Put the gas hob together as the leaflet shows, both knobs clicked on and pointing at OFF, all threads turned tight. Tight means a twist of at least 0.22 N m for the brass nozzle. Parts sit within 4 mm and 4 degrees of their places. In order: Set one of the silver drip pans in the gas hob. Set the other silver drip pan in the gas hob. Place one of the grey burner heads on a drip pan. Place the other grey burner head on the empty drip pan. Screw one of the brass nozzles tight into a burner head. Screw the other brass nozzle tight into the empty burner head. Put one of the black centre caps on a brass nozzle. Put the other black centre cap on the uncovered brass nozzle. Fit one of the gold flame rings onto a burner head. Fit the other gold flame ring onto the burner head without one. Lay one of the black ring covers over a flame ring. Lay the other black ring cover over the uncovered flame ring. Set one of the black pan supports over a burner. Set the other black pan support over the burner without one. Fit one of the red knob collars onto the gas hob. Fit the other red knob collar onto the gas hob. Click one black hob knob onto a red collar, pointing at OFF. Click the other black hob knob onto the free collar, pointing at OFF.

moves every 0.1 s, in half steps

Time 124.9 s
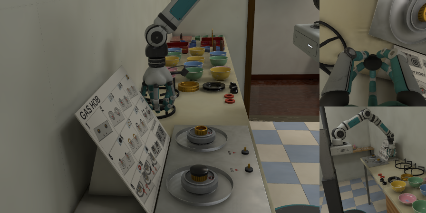C520 R497605529500600500432500427042t500471646i528491647m517524647r483523646l473491646e574475539

R587494435
R587498435
R584500434
R582506435
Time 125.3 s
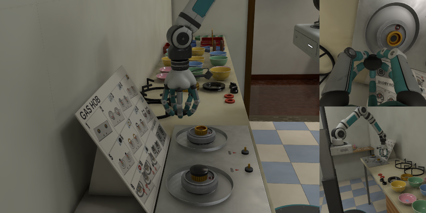C520 R516604514500600500431500427042t500471646i528491647m517524647r483523646l473491646e582465531

R578512441
R558520456
R538524475
R517518489
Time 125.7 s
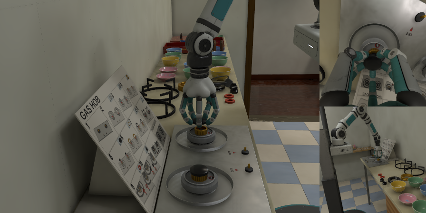C520 R529609504500600500431500427042t500471646i528491647m517524647r483523646l473491646e585463524

R506508498
hold
Ri482505492m490484491r511486492
hold
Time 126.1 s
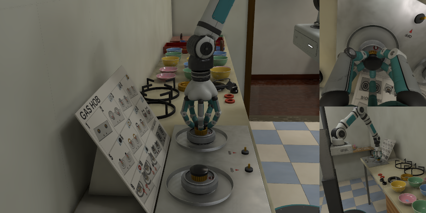C520 R529610503500600500431500427042t500471646i528491647m517524647r483523646l473491646e584464524

hold
R503500501
R503504501
R503504501
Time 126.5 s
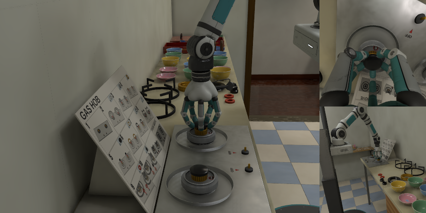C520 R529611503500600500431500427042t500471646i528491647m517523647r483524646l473491646e584465524

R501504502
R501504504
R503502503
hold
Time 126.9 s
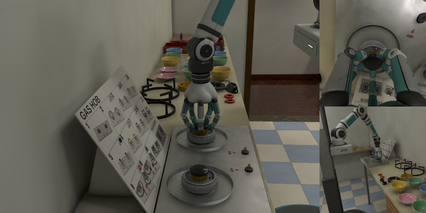C520 R529612503500600500432500427042t500471646i528491647m517523647r483524646l473491646e583465524

R503498501
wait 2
R503502501
R503504501t500510496i486504494m492488494r508489494l514504494
R503502501t500503498i495501498m497496498r503496498l505501498
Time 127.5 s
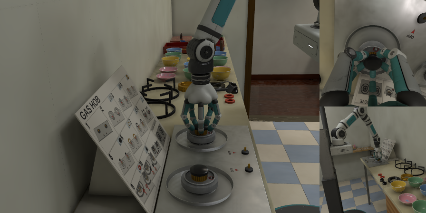C520 R529613503500600500432500427042t500471646i528491647m517523647r483524646l473491646e583466523

Rt500499500i501500500m500501500r500501500l499500500
hold
Rt500499500m500501500r500501500
Ri501500500m501500500r499500500l499500500
R503496501t500499500m501500500r499501500
R503482501t500496500i505498500m503504500r497504500l495498500
R502470506t500492500i508497500m505507500r495506500l493497500
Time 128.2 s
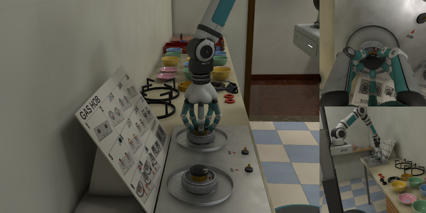C520 R529612503500600500432500427049t500468647i531490647m519526647r481526647l469490647e584465524

R503468525500502500500t500490500i510497500m506509500r494509500l490497500
R501474549t500489500i511496500m506509500r493509500l489497500
R503484576500502500500t500489500i511496500m506509500r493510500l489497500
R502490595500504500500t500488500i511496500m507510500r493510500l489496500
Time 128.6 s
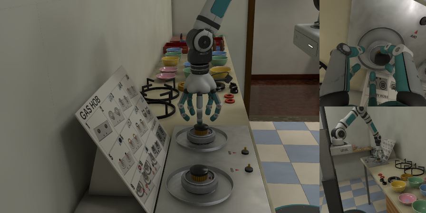C520 R529607513500600500431500428074t500455647i543486647m526536647r474536647l458486647e586460530

R504494606500504500500t500488500i511496500m507510500r493510500l489496500
R504496607500504500500t500488500i511497500m507510500r493510500l488496500
R506498605502504499500t500489500i511496500m507510500r493510500l488496500
R506498605502504499500t500490500i511497500m506509500r494509500l489497500
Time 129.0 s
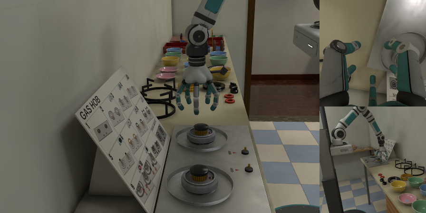C520 R530606536501600500428500430102t500440647i555482647m534547647r465548647l444482647e585458542

R504498606501504502500
R502496606501504502500i504499499m502503499
R504496607502504499500m501501499
R504498607502504499500r499500500
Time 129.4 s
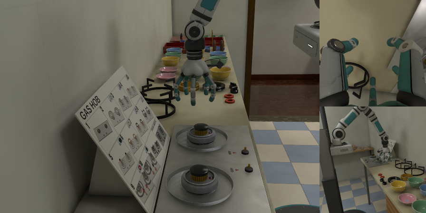C520 R530606560500600500426500433115t500434647i562480647m538553647r462554647l438480647e586458555

R504498606500504500500
R504498606500506500500
R504498606
R504498606503504501500
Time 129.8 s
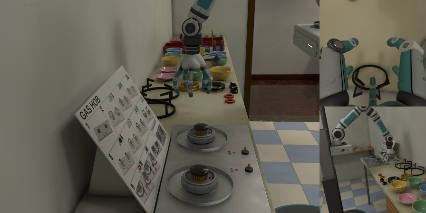C520 R530606583500600499424500435116t500434647i563480646m538553647r461553647l437480647e586460567

R504498606503504501500
R504496606500504500500
R504496606500504500500
R504498606502504499500
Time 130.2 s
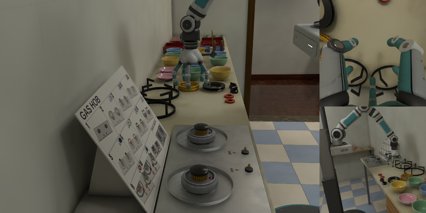C520 R531606607500600499422500437116t500434647i563480646m538553646r461553647l437480647e588463579

R503498604503504501500
R503498604501504502500
R503498604500504500500
R503498604502504499500
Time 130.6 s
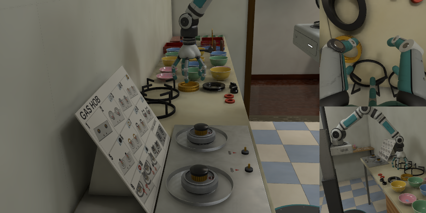C520 R531605630500600499420500440116t500434647i563480646m538553646r461553647l437480647e589470591

R503502599503504501500
R504506588503504501500
R504512562500504500500
R503516535
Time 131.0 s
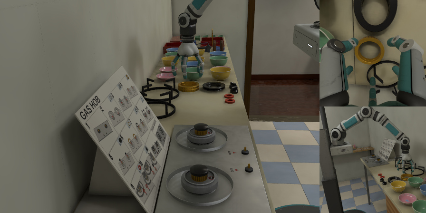C520 R532607650500600499418500442116t500434647i563480646m538553646r461553647l437480647e590478600

R501512515
R501506502
hold
hold
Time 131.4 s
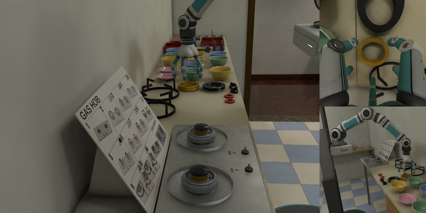C520 R531610652500600499418500442116t500434647i563480646m538553646r461553647l437480647e590480601

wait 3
R501498497
hold
R503498497
hold
hold
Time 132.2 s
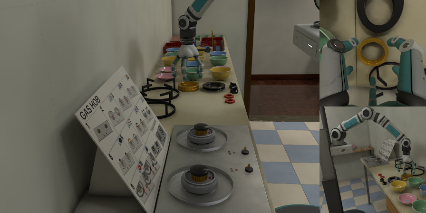C520 R531610651500600500418500442116t500434647i563480646m538553646r461553647l437480647e590480601

R501508497
R501522497
R502536499502502499500
R502542499
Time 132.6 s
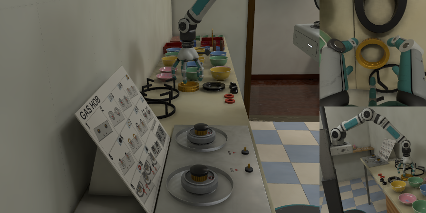C520 R531614651500600500418500443116t500434647i563480646m538553646r461553647l437480647e589483602

R501538497501500502500
R502528499t500502500i498501500m499498500r501499500l501500500
R502516499t500506500i495502500m497495500r503497500l504501500
R502508499t500509500i492503500m495493500r505494500l507502500
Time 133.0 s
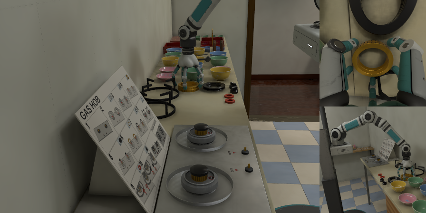C520 R531621651500600500418500443113t500436647i561480646m538552646r462552647l438480647e587488603

Rt500510500i490503500m494491500r506492500l510503500
Rt500508500i495501500m497496500r503496500l509503500
Rt500494500i500499500m500501500r500500499l500500499
Rt500504499i491503499m494492499r505493499l508502499
Rt500512498i481506497m488483497r511484497l517505497
Rt500519497i474509495m484478495r516478495l525508495
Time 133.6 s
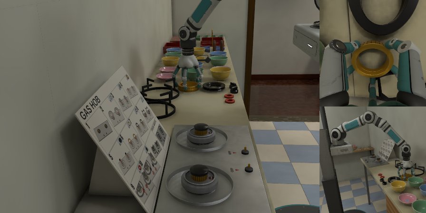C520 R531622651500600500418500443100t500442646i555482646m534546646r466546646l445482646e587489603

R501494497
R501480497r515480496
R502460499
R504440499
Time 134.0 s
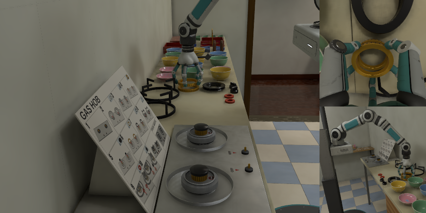C520 R531617651500600500418500443099t500442646i555482646m533546646r466546646l445482646e588486602

R502430493l524509496
R500438472
R499454447
R496470422
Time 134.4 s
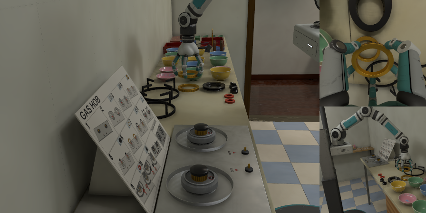C520 R531605643499600500418500443099t500442646i555482646m533546646r466546646l445482646e590475597

R495482403
R496490394
R496494393
R496496394
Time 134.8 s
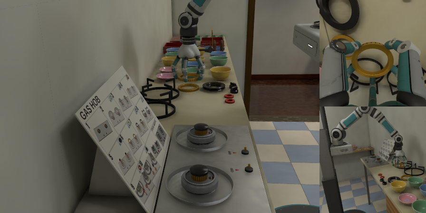C520 R530604620500600501418500443099t500442646i555482646m533546646r466546646l445482646e589466586

R496498394
R496498394
R496496394
R497496396
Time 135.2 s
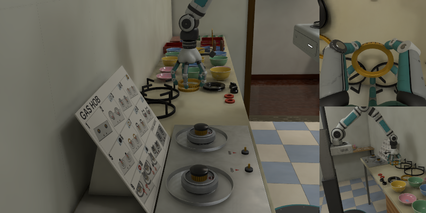C520 R528604597500600501418500443099t500442646i555482646m533546646r466546646l445482646e588461575

R497498396
R496498394
R494496395
R497498396
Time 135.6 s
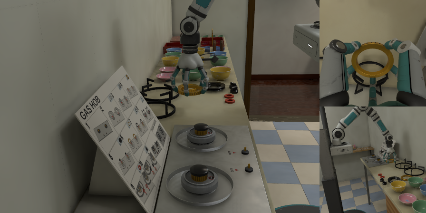C520 R527604573500600501418500443099t500442646i555482646m533546646r466546646l445482646e586459563

R497498396
R497496396
R495496397
R496498399
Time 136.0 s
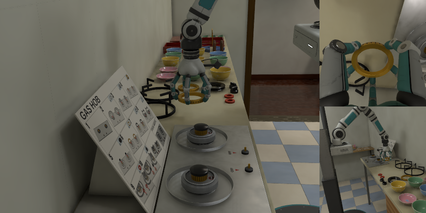C520 R526604549500600501418500443099t500442646i555482646m533546646r466546646l445482646e585458550

R496498399
R495496397
R497496396
R498498398i475507496r516481496
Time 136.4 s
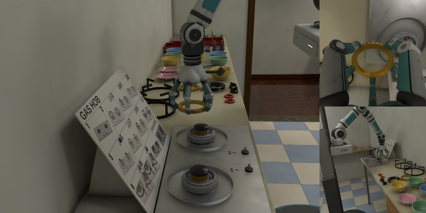C520 R525604526500600501418500443099t500442646i555482646m533546646r466546646l445482646e585459538

R498498398
R498496398
R495496397
R495498397
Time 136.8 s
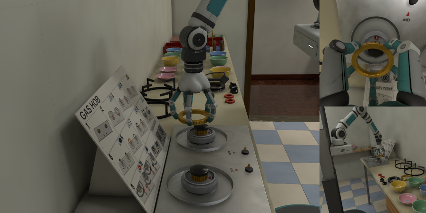C520 R523604502500600501418500443099t500442646i555482646m534546646r467547646l445482646e585462526

R495498397
R496496399
R498496398
R497496396i475509495r515480496
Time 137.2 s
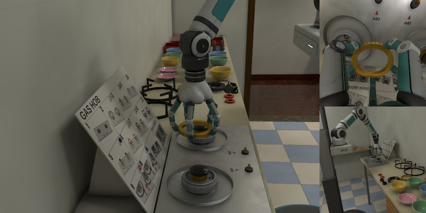C520 R522604479500600501418500443099t500442646i555482646m534546646r467546646l445482646e586468515

R495496397
R496496399
R498498398
R497500396
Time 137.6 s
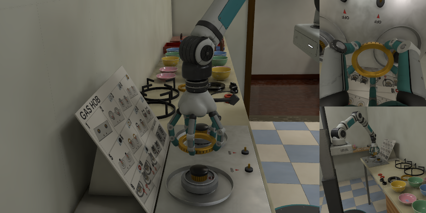C520 R521604456500600501418500443099t500442646i555482646m534546646r467546646l445482646e586477504

R497504401
R496514412
R498524428
R501530457
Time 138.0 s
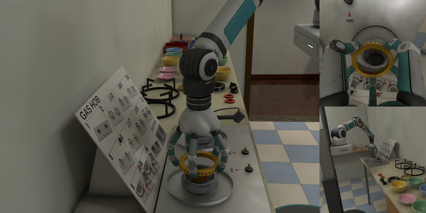C520 R520609437500600501418500443099t500442646i555482646m534546646r467546646l445482646e586490494

R501530485
R501520497
R503508501
Rm484480495
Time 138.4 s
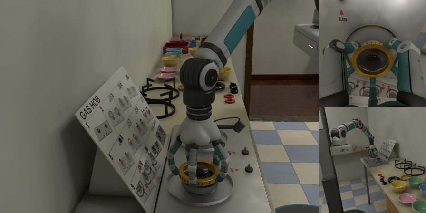C520 R520614436500600500418500443099t500442646i555482646m534546646r467546646l445482646e586496492

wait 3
R503496503
R502496506
R502496506
hold
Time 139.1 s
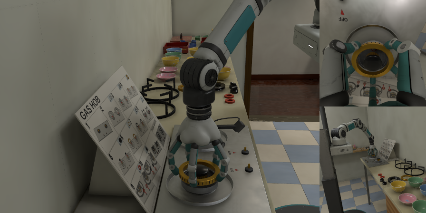C520 R520614436500600500418500443099t500442646i555482646m533546646r466546646l445482646e585495493

hold
R503498501
R504500500
R505502502
R503502503
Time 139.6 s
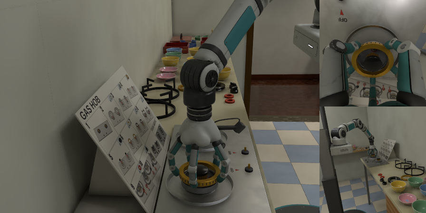C520 R520614436500600500418500443099t500442646i555482646m533546646r466546646l445482646e585496492

R503502501
R503502501
hold
hold
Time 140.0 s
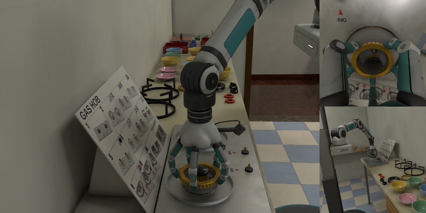C520 R520616436500600500418500443099t500442646i555482646m533546646r466546646l445482646e585497492

hold
R503498501
R502500499t500512499i481507497m488485497r511485497l518506497
R502500499t500504500i494502500m496495500r504495500l506502500
Rt500499500i501500500m501500500r500501500l499500500
hold
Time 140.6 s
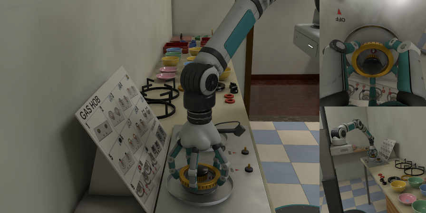C520 R520616436500600500418500443102t500441647i556482647m535547646r466548646l444482647e585497492

Rt500499500m500501500r500501500
Ri501500500m500501500l499500500
R503494503t500497500i502499500m501502500r498502500l498499500
R503478503t500494500i506498500m504506500r496505500l494498500
R501462504i506498500r495506500
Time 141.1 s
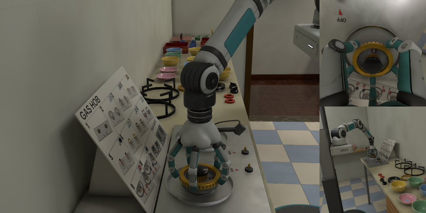C520 R520614436500600500418500443108t500437647i559481647m536550646r464550646l441481647e586496492

R502458512m503504500r497504500
R504462526502500499500m501501500r499501500
R505472554
R506484583
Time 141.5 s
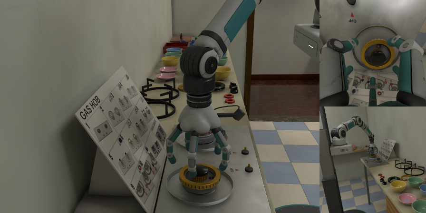C520 R520607442500600501418500443116t500434647i563480646m539553647r461554647l437480646e586487496

R507490602
R509494608
R510496610
R510498610
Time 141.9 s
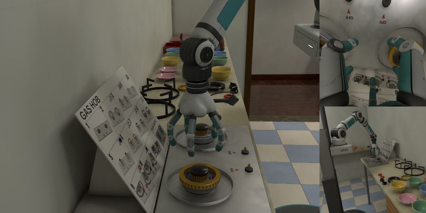C520 R522606465500600500418500443116t500434647i563480646m539553647r461554647l437480646e586475506

R508498610
R508496610500502500500
R507496609
R509496608
